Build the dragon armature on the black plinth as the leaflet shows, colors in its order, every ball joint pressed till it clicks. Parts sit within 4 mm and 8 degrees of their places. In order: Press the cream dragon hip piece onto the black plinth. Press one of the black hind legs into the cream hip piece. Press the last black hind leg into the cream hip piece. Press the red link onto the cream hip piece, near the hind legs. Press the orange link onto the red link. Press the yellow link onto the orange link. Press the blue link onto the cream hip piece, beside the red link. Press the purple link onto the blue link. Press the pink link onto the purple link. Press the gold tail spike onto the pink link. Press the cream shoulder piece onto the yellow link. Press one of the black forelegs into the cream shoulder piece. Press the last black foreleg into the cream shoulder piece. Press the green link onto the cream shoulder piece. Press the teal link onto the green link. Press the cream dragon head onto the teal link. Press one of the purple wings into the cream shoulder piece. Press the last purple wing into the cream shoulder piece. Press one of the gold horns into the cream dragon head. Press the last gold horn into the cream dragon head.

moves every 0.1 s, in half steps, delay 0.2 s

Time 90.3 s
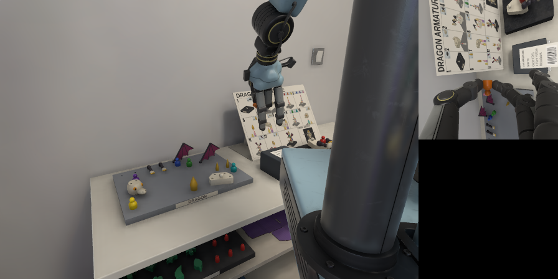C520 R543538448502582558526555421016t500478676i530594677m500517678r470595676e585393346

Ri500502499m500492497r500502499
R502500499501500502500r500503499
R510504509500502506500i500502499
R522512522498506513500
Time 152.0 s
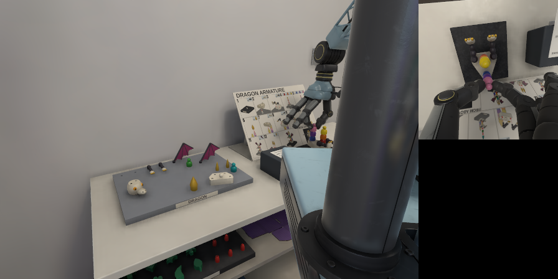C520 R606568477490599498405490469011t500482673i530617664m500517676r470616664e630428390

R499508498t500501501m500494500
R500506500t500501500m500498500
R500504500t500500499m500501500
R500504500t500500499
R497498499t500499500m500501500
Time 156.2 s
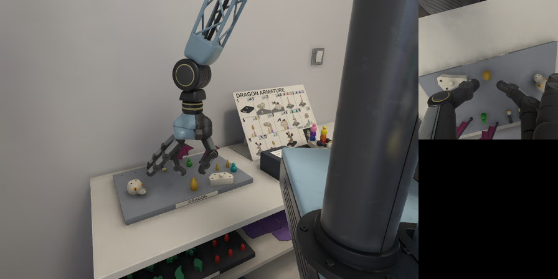C520 R484579406493600499402493481036t500469676i530623659m500528678r470624657e550415380

R501538497t500501500i500502498m500499500
R500530500t500504500m500496500
R500522500
R500514500t500504500m500496500
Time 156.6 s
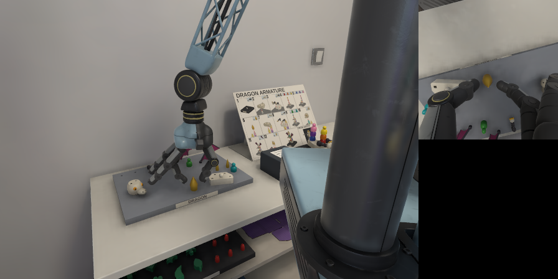C520 R484586406493600499402493481034t500470676i530622659m500527678r470624657e546419383

R502506499t500504500m500496500
R502502499t500504500
Rt500504500m500496500
R500500500t500504500m500496500
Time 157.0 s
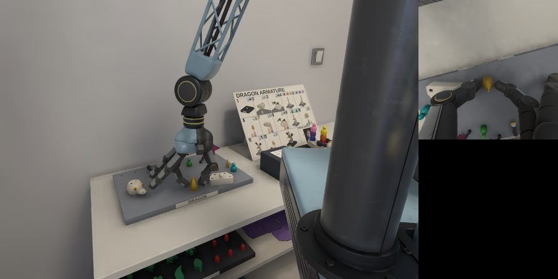C520 R485588406493600499402493481024t500475675i530622659m500522678r470624657e545420384

Rt500504500
R500496500t500501499
R502490499t500506498i500499500m500490496r500495504
R505480502t500510496i500496503m500482493r500493506
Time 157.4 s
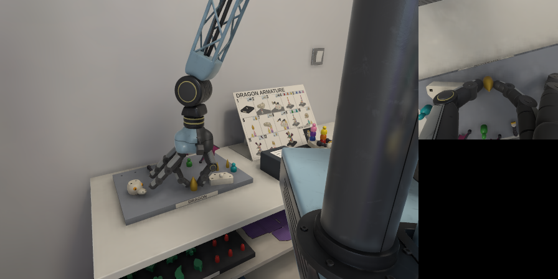C520 R485588406493600499402493481020t500478676i530622659m500521678r470624657e545420383

R515470507t500512495i500493506m500481492r500492506
R539462522500502500500t500513495i500494504r500492506
R566460537i500495503m500482493r500492506
R586458548i500496503r500492505
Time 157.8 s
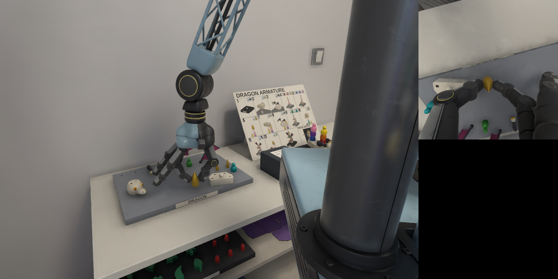C520 R488583408493600499402493481017t500478675i530613667m500518677r470616664e550417382

R595462554i500492505r500492505
R599464555i500493504r500492505
R599466555i500497502r500492505
R600468557500502500500i500497502r500492504
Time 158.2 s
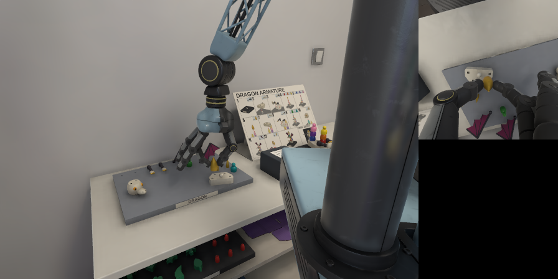C520 R506575418493600499402493481017t500478675i530604672m500518677r470606670e566412381

R600470557r500493504
R600472557i500499500r500494503
R600470557500502500500
R602472556i500500499
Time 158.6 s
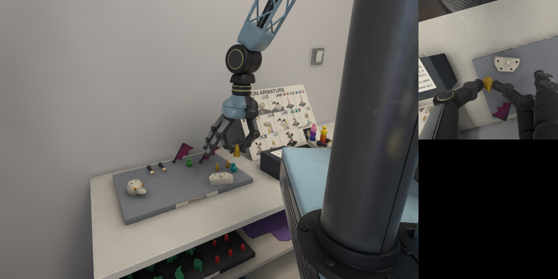C520 R526569430493600499402493482017t500478675i530602674m500518677r470597675e582409380

R602474556499502498500i500497501
R600476557499502498500i500495502
R600476557i500494503
R602476556
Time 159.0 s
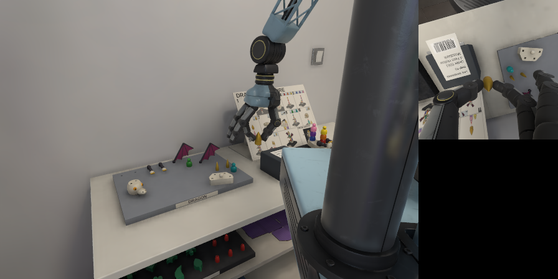C520 R546563442493600499402493483017t500478675i530600674m500518677r470595676e595409378

R602478556500502500500
R602480556
R601480558
R602480558
